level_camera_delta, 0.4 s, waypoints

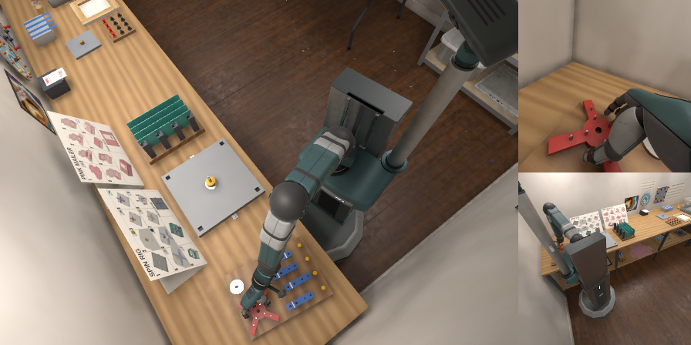R -103 1257 20, 19 91 -37, -89 0 -46, 49, tips 15 3 124, 15 90 125, 6 43 74. Base. Camera 2100, -7 90 42, 100 8 0

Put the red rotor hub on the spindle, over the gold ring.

R500511500500500500501t500500500i500500500m500501499
